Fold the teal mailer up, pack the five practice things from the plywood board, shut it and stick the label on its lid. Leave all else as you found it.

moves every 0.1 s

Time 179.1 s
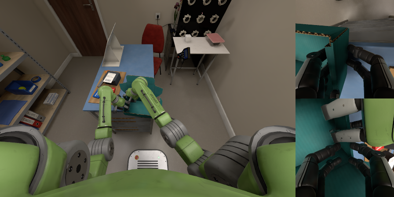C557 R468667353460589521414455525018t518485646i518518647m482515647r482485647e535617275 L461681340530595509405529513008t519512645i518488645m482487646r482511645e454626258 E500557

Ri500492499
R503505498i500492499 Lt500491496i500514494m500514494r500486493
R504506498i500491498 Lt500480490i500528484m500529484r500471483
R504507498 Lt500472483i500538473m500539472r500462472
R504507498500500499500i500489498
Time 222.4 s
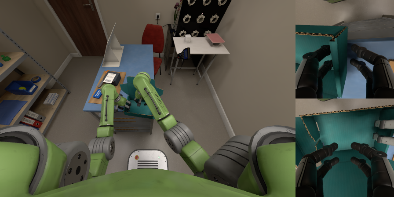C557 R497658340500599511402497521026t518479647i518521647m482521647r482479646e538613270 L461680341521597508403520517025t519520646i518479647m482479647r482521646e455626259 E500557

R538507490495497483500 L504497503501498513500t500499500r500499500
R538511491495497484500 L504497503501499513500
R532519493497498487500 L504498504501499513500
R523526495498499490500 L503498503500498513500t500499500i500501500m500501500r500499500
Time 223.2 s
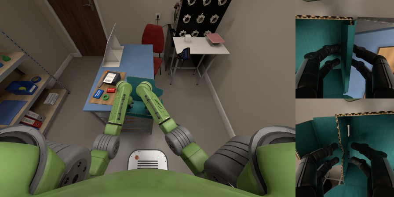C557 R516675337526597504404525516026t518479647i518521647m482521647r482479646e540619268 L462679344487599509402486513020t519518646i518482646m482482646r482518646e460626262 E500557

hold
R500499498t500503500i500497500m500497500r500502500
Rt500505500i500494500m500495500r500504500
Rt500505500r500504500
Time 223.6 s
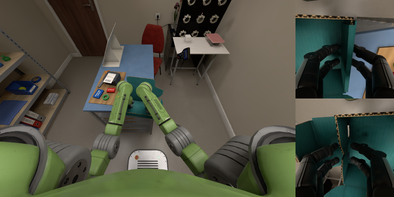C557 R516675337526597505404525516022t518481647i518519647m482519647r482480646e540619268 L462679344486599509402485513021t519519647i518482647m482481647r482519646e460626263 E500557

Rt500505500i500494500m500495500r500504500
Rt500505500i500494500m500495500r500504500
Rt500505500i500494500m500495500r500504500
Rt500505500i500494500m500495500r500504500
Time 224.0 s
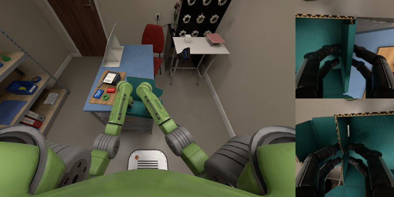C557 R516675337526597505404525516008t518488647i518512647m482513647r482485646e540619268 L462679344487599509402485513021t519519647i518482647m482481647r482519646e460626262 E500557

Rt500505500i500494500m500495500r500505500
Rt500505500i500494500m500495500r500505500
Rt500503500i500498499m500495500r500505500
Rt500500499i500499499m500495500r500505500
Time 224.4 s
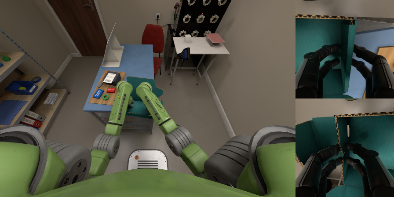C557 R516675337526597505404525516001t518491647i518508648m482508647r482490647e540619268 L462679344487599509402485513021t519519647i518482647m482481647r482519646e460626263 E500557

Rt500502499i500497499m500498500r500501500
Rt500514493i500478489m500482490r500517491
Rt500526485i500463476m500467477r500533478
Rt500534477i500455463m500458465r500543466
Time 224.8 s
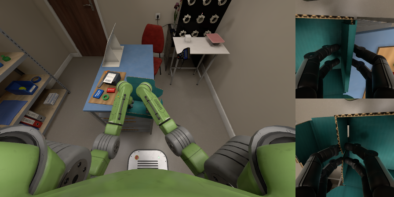C557 R516675337526597505404525516000t518492646i518506646m482505646r482492646e540619268 L462679344487599509402485513021t519519647i518482647m482481647r482519646e460626262 E500557

R500500499498500501500i500457465m500459467
R501502499496500501500m500460468
R501502500495500500500t500532478r500541468
R500502500495500500500m500461469
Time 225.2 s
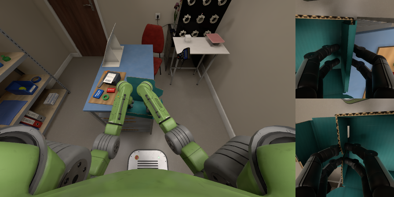C557 R516676337525597501404524515000t518493646i518505646m482504645r482492645e540618270 L462679344487599509402485513021t519519647i518482647m482481647r482519646e460626263 E500557

R501503499495500500500
R501504499495500501500
hold
Lt500497500i500503500m500503500r500498500
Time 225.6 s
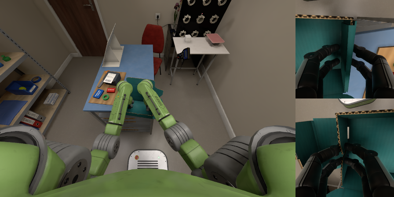C557 R516676337524597496404524514000t518493646i518505646m482504645r482492645e539617272 L462679344487599509402485513021t519519647i518482647m482481647r482519646e460626263 E500557

Lt500494500i500505500m500505500r500496500
Li500506500
Lt500494500i500506500m500505500r500496500
Lt500495500i500506500m500505500r500496500
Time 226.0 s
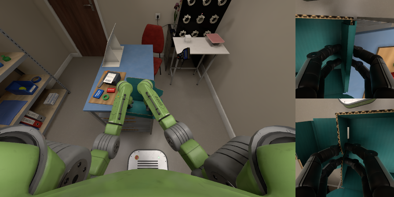C557 R516676337524597496404524514000t518493646i518505646m482504645r482492645e539617273 L462679344487599509402485513010t519513647i518487647m482486647r482515646e460626263 E500557

Lt500495500i500501500m500505500r500496501
Rm500462471r500542468 Lt500500499m500500499r500496500
Lt500500499m500499499r500495500
Lr500494499
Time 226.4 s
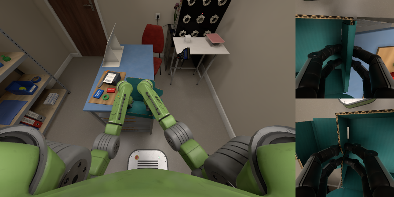C557 R516676337524597496404524514000t518493646i518505646m482504645r482492645e539617273 L462679344487599509402485513008t519512647i518487647m482487647r482511647e460626263 E500557

Lt500491497i500512495m500512496r500491496
Lt500479490i500530484m500529485r500473484
Lt500469481i500543470m500542472r500460470
Lt500468478i500544466m500544467r500457466
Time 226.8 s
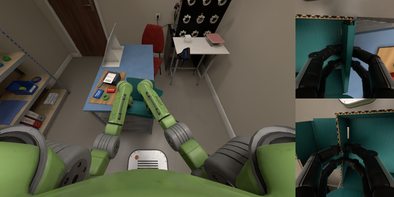C557 R516676337524597496404524514000t518493646i518505646m482504645r482492645e539617272 L462679344487599509402486513003t519509646i518490646m482490646r482509646e460626263 E500557

Li500543467m500543469r500458467
Lm500542469
Lt500469479i500543468
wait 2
R501502503 L500499503
R501500509499499500500t501533477r500542467 L500498507500499500500
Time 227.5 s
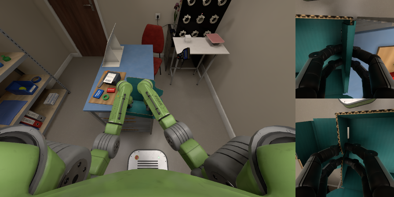C557 R516676338524597496404524514000t518493646i518505646m482504645r482492645e539617273 L462679345487599509402486513002t519508646i518490646m482490645r482509646e460626264 E500557

R502500519499497500500 L501498515500497500500
R502500528499496499500e496497513 L501498521500496500500e503499523
R502500536499495499500 L501499527500495500500
R502500541499494500500 L501499531500494500500
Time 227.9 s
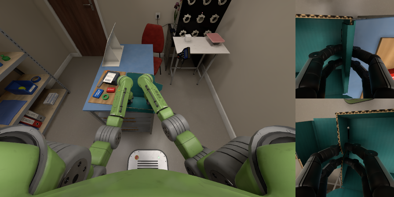C557 R516674350524597497403524508000t519493646i518505646m482504645r482492645e536614281 L462677354487599507401486507002t519508646i518490646m482490645r482509646e461624272 E500557

R502500544499494500500 L501498533500494501500
R502501543500494500500 L501498533501494501500
R502500539500495500500 L501498529501495500500
R502500533500495500500 L501498525501495500500
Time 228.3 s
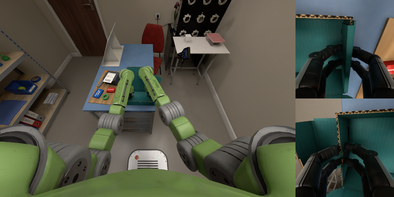C558 R517674367524597498403524500000t519493646i518505646m482504645r482492645e532609296 L462677367486599506401486500002t519508646i518490646m482490645r482509646e462619285 E500557

R501500523 L501498517
R501501514501498499500 L501498510501498500500
Rt500533477m500462472 L501498504
R501500500500499500500t500526484i500465476m500470481r500534477
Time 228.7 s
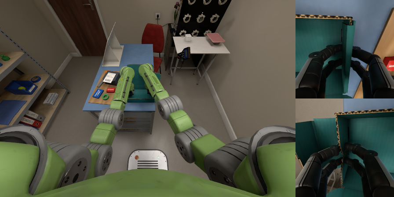C558 R517674373524597499403524498000t518493646i518505646m482504645r482492645e531606301 L462677371486599506401486497002t519508646i518490646m482490645r482509646e462617290 E500557

Rt500509496i500487494m500489495r500513494 L501500499
R501497498t500499500i500501500m500500501r500500501 L501501499
R501482498t500499500m500501500r500499500
R501465498500500502500t500501499i500499499m500499499r500501499e502489500
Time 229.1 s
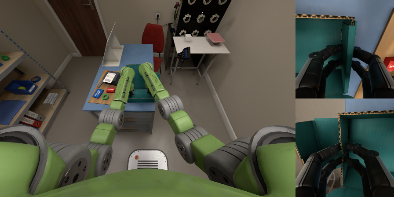C558 R517670372524597499403524497001t518491647i518508647m482507646r482490647e531605301 L463677371486599506401486497003t519509646i518490646m482490645r482509646e462617290 E500557

R504456497500500506500t500501499i500499499m500499499r500501499e508490499 L500499499501499501500
R509461494499500510500t500497499i500502499m500502499r500498499e514491496 Le501499501
R514468493499499514500t500489500i500511500m500511500r500490500 Lt500467478i500541470m500541470
R518474493498499517500t500484500i500518499m500518500r500483500 L501500498500500501500
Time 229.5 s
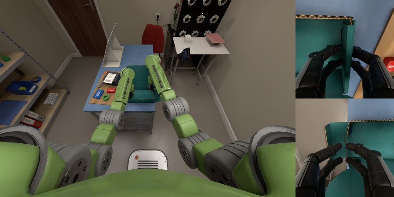C557 R520657371509600499400509496013t518485646i518513646m482512645r482485646e537604298 L462679371486599506401486497002t519509646i518490646m482491645r482509646e463618290 E500557

R520482494498499519500t500482500i500520500m500521501r500481501
R519489496498499519500t500483500i500519500m500520501r500481501
R517496497499499519500t500483500i500518500m500519500r500481500
R516500498499499519500t500483500i500518500m500519500r500481500
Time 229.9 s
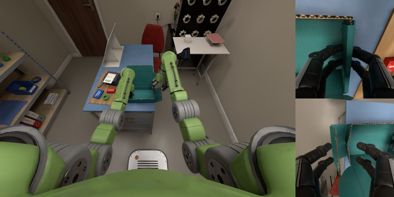C558 R526654369482598497402482495057t518463647i518536646m482536646r482462647e547604296 L462679371485599506401486497002t519509646i518490646m482491645r482509646e462618290 E500557

R516504498499499520500t500483500i500519500m500519500r500481500
R517505498499499519500t500482500i500519500m500519500r500481500
R517505498499499519500t500483500i500518500m500518500r500482500
R516504498499499519500r500490500
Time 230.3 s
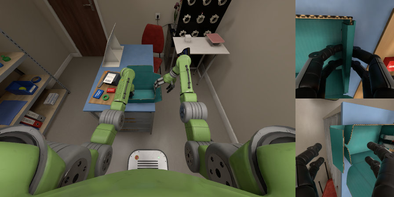C558 R532655369456590495410456494102t518441647i518559647m482558647r482439647e556606295 L462679371485599506401486497002t519509646i518490646m482491645r482509646e462618290 E500557

R516505498499499520500
R515506498499499519500
R513507499499499518500
R510508499500500517500
